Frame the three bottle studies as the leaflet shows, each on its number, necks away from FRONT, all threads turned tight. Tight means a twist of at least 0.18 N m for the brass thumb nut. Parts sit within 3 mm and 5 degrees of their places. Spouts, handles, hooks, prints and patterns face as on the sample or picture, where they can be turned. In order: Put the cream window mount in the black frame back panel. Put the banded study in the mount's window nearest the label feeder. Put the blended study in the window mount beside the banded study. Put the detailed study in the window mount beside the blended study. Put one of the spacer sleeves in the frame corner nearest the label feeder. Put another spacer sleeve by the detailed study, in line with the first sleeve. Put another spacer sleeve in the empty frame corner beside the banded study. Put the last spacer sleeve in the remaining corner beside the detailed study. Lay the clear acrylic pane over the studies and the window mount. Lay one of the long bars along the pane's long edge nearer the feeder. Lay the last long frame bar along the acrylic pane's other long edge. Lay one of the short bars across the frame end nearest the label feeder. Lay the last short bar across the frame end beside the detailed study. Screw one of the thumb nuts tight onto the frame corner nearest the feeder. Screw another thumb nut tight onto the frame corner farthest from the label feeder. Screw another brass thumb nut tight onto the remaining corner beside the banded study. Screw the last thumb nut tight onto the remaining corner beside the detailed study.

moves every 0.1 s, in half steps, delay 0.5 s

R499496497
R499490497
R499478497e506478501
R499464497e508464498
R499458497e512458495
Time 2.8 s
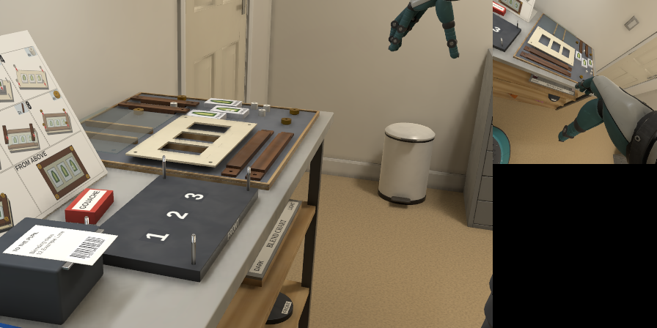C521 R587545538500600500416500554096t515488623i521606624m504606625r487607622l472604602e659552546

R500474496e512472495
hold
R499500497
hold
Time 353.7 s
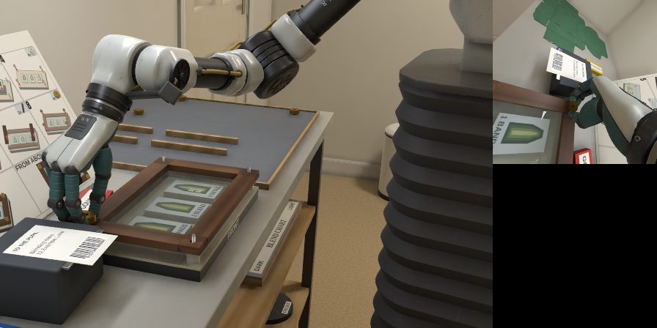C521 R447590440500600500426500433016t512531624i524562625m506562624r490540558l479541553e516555518

R504494498503606499500t507525490i497486494m500489495
R504494498503606499500t507527489i497485494m499488494
R504494498502602501500t507529488i497484494m499487494
R504494498502584501500t507532486i497482493m499486493
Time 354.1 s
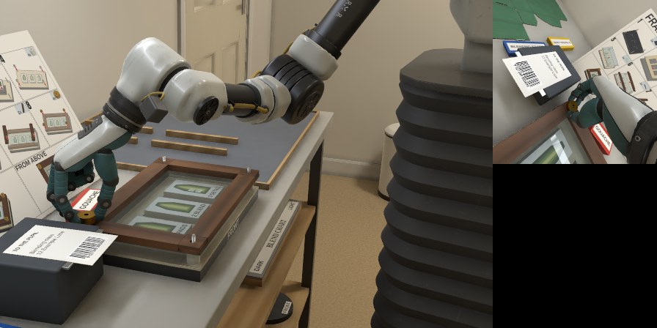C521 R447590440500600499400500498016t513531624i524562625m506562624r490541557l478542551e524560500

R503494499502566501500t507534485i497480492m500485493
R503494499501554498500t507533485
R503494499501548498500t507531487i497481493m500487494
R503492499501532498500
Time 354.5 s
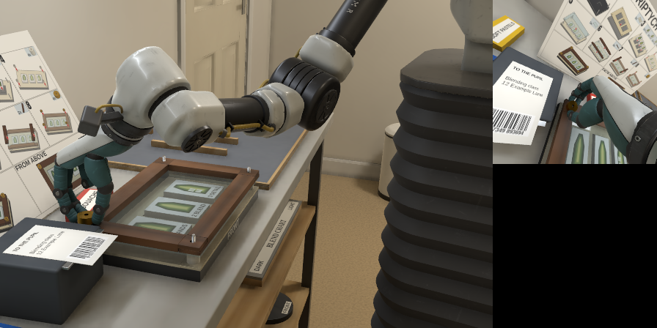C521 R447590440501600500418501557016t514531624i524563625m506561624r490543556l478542551e525552480

Rt507527489i497484494m500489495
Rt506525491i497485495m500490496
hold
hold
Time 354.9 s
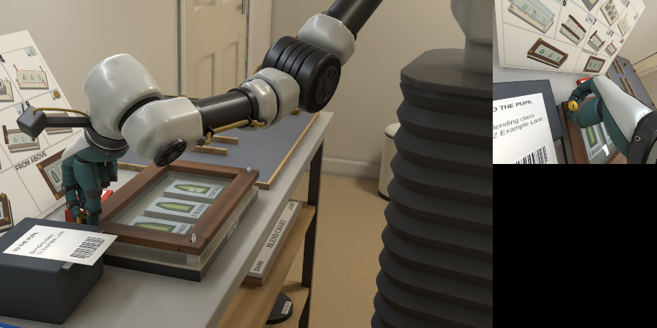C521 R447590440500600500450500587016t514531624i524563625m506561624r490543556l478542551e521541469

R503494499500498500500t503513496i499492497m500494498
R503494499500490500500t499500500i500499500m500499500
R503494499500464500500t500498500i500502500m500502500
R503494499500438500500t500496500i500504500m500504500
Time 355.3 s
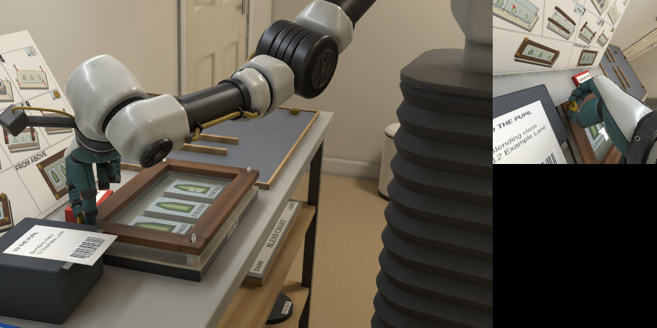C521 R447590440500600500459500591016t514531624i524563625m506562624r490543556l478542551e521538468

R503496502500414500500t501493500i500506500m500507500r500499502l500499501
R503496502500398500500i500506500m501507500r500497503l500500503
R503498502500386500500t501497500i500502500m501506500r500498506l500499504
R503496502499382502500m500501500r500499504
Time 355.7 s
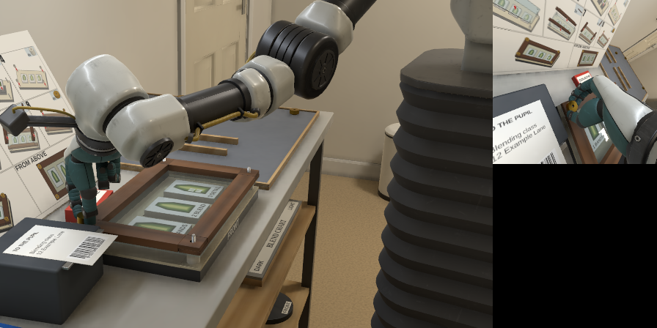C521 R447590440501600500455500589019t514530624i524564626m506563625r490543556l478542551e521541470

R503496502499378502500m500499500l501497504
R502496501500376500500r500500502l501498503
R502496501498378499500l501499503
R502496501498382499500r500500502l500500502
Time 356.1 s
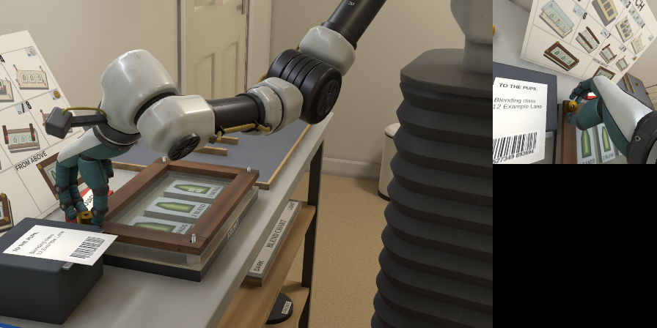C521 R447590440501600501413500548032t515524624i524571626m506570625r491541558l478542553e526556487

R502496501498386499500r500500502
R503494499498394499500r500500502l500500501
R502496501498402499500
R500496500498406499500
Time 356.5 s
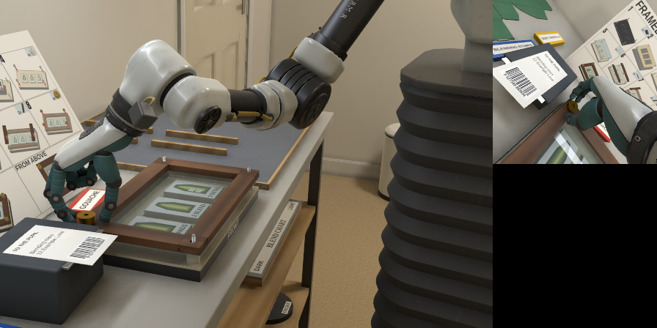C521 R447590440500600501409500459032t515523624i524570626m506570625r491540563l479539558e521559510

R501496498499408497500
R502496497499408497500
R503496495499412497500m501505502
R505498496500416500500m501506502
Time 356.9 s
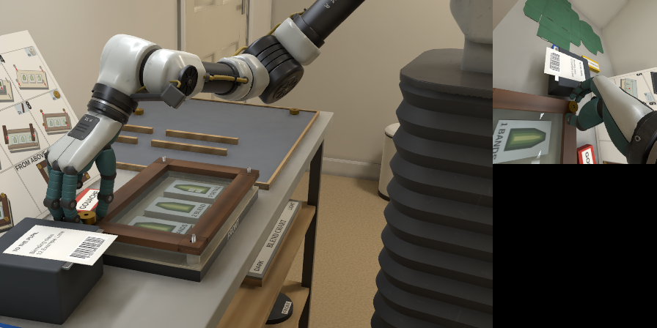C521 R447590440499600501452501412031t515523624i524570626m506569625r491540565l479539559e510550521

R510496494500432500500m501507502
R509496496501462498500
R508496498501486498500m500507501
hold
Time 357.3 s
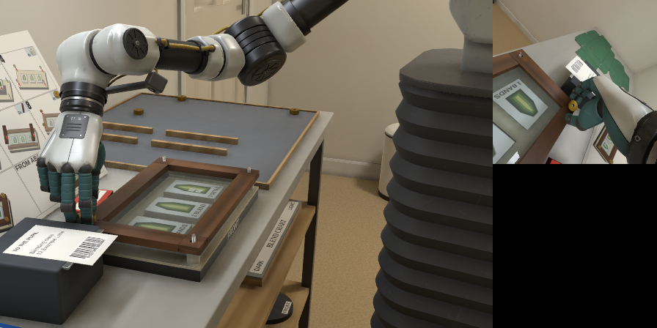C521 R446590441499600500511500401030t515523624i524570626m506566624r491540565l479539559e503542511

Rm500507501
hold
hold
R505498499t500505500i500495500m500499501
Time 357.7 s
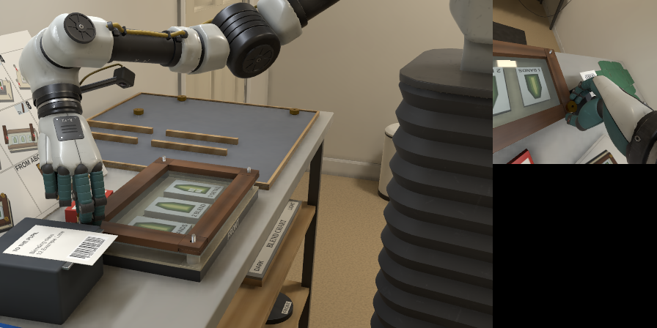C521 R447590440499600499547500412031t515523624i524570626m507568625r491540565l479539559e501537499

R505498499503502499500m500496500
R505498499503504499500i500494500m500495500
Rt500499500i500494500m500494500
R504498500500504500500m500495500
R503498502500506500500t501511497i499496498m500496498l500500499
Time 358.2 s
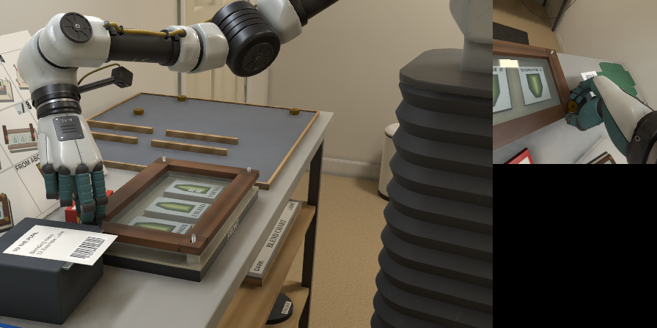C521 R447590440499600499548500412031t515524624i524570626m506569625r491540565l479539559e502537500

R502496504500522500500t502524492i498491496m499492495r499500498l500500498
R502496504500538500500t504532488i498487495m499489494r500500497l501500497
R506496501500548500500i498486495r500500497
R506494501500550500500i497485495m500488495r500500497l501501497
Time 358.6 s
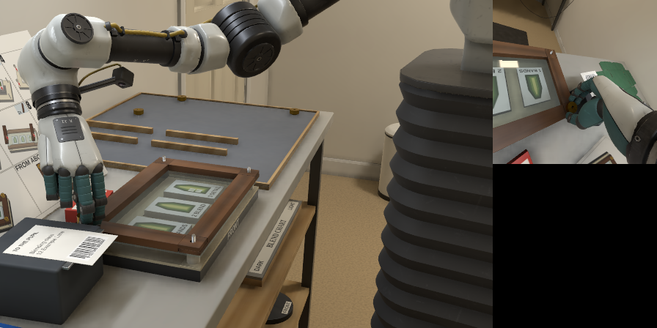C521 R447590440500600500546500411022t515526624i524562626m506563626r491540565l479539559e502537500

R504494500500550500500t506530488i497484494m500487494r500500497
R504494500500550500500t507534486i497482493m499485493r500500497l500500498
R504496500500550500500t508537483i497480492m499483492r500500497l500500498
R504496500499550502500m499484492l500500498
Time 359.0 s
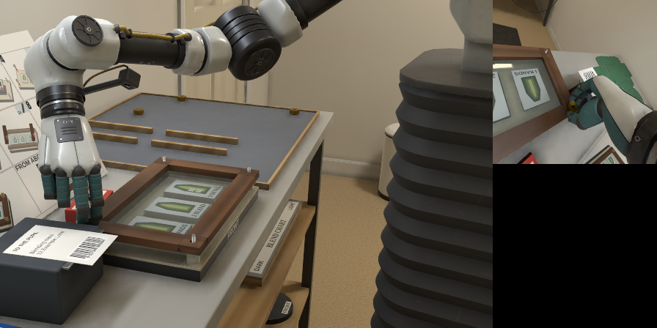C521 R447590440500600500530500405016t513530623i524561625m506561624r490540563l479539557e503541508

R504496500499550502500t508533486i497482493m500485493r500501498l500501498
R504496500500552500500t508531487i497484493m500487493
R504496500500552500500t508528489i497485494m500488494r499501499l500501499
R505496499500550500500t508526491i497486495m500489495r499501499l500501499
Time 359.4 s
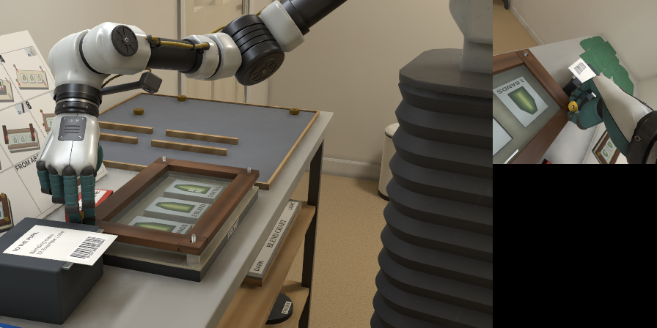C521 R447590440500600500493500400016t512530624i524561625m505561624r490540559l479540554e506545518

R504496500502550501500t507524491i497487495
R504496500500550500500m500490495r500501499l500501499
R505496499500550500500t507523492r500501499
R505496499500550500500m499489495r500502499
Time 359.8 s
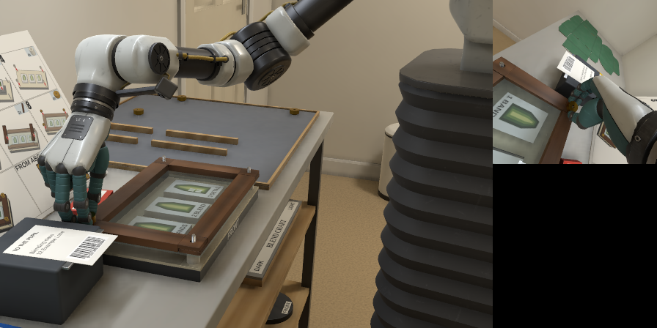C521 R447590440500600500464500407016t512530624i524561625m506561624r491541558l479541552e510549521

R505496499503552499500t508526490i498485494m499488494
R504496500503552499500t508527490i498484494
R504496500502552501500t508528489m500487494
R505496499500550500500t508529488i496483493m499486494
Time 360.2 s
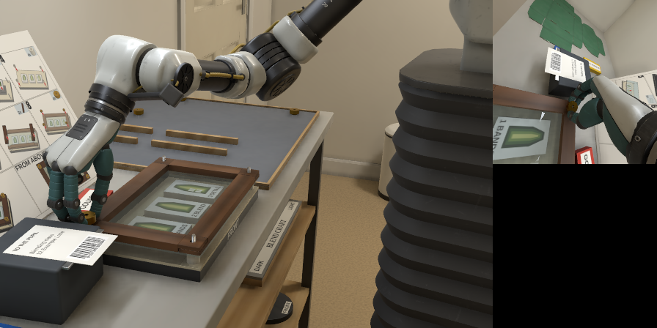C521 R447590440500600499432499427017t513530624i524562625m506562624r490542556l478542551e514554519

R505496499500550500500i496483493m499486494
R504496498501552498500
R504496500503552499500
R504496500503552499500
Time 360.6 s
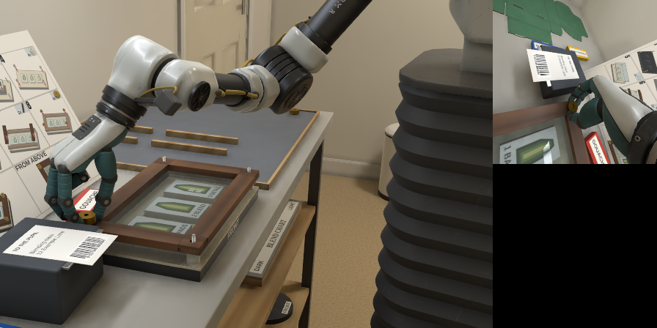C521 R447590440500600500413500450016t513531624i525562625m506562624r490543556l478542551e520558512

R504496500502550501500
R505496499502552501500
R505494499503552499500t509528489m500487494
R504494500501548498500
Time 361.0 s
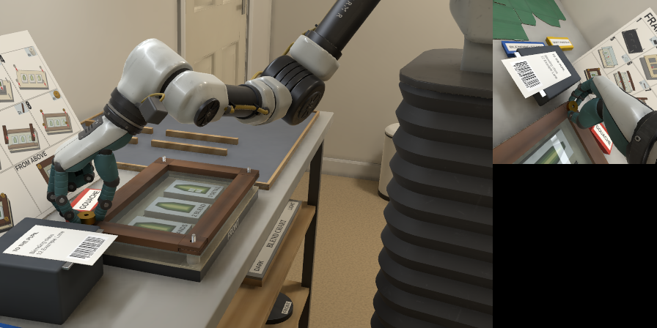C521 R447590440500600500402500482016t513531624i524562625m505562624r490543556l478542551e524560503

R504496500501538498500
R504496500500528500500
R504494500500520500500t509527489m499487494
R504494500500518500500
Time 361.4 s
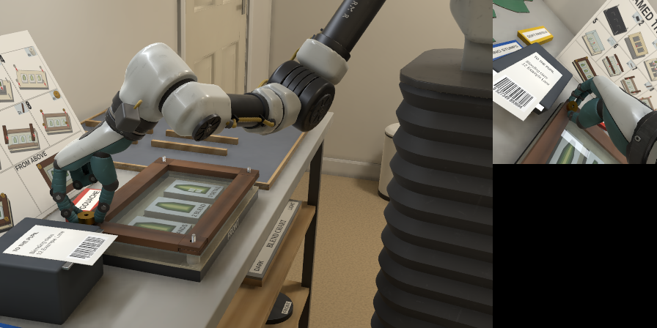C521 R447590440499600500401499516016t513531624i524562625m506562624r490543556l478542551e526559493

R504496498503518499500
R505496499503516499500
hold
R504494500500504500500
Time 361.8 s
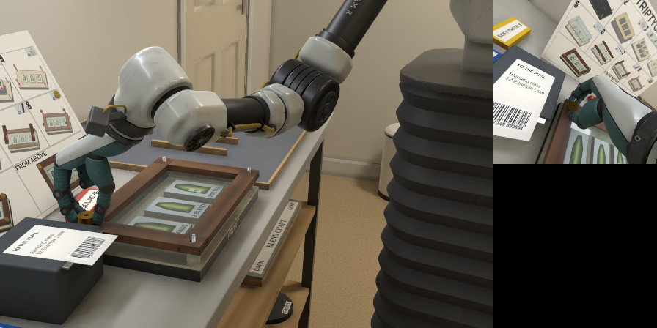C521 R447590440500600500408500540016t513531624i524562625m506562624r490543556l478542551e526557488

hold
hold
Rt505514496i498492497m500494497
R504496500500492500500t501500500i500499500m500499500
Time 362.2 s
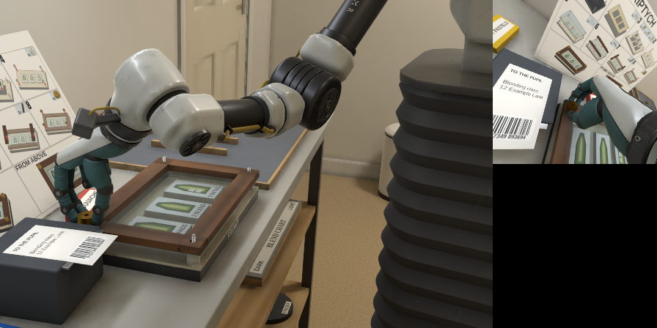C521 R447590440500600500412500548016t513531624i524562625m505562624r490543556l478542551e526555485

R504496500500464500500t500498500i500502500m500502500
R503496502501434498500t500496500i500504500m500503500
R503496502501416498500t501494500i500506500m500506500r500499502l500499501
R502496501500418500500t501495500i500505499m501507500r500496504l501497503
R502496501497444501500t502497501i500503500m501504501r500499505l500499504
Rm501501500r500499503l500499503
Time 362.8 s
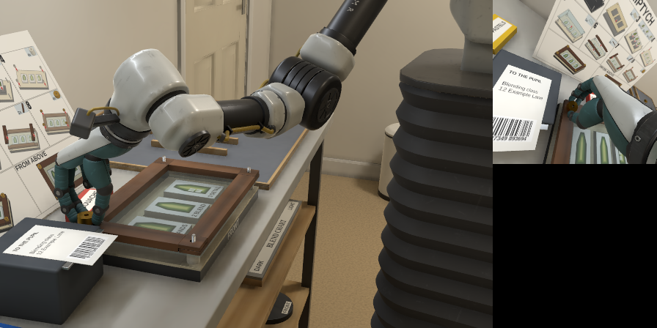C521 R447590440500600500411499545019t513530624i524563625m505563625r490543556l478542551e526556487

R503496499500496500500r500501504l500501504
Rr500500504l501499504
Rl501499504
Rr500500502
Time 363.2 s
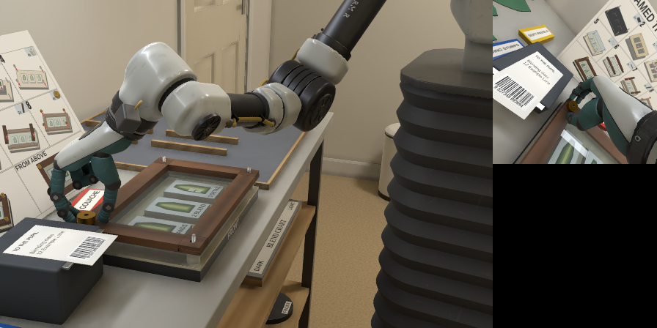C521 R447590440500600501400500494031t513524624i524570625m506570625r490541559l478540553e524560501

hold
Rr500499501
Rr500499501
R502496501
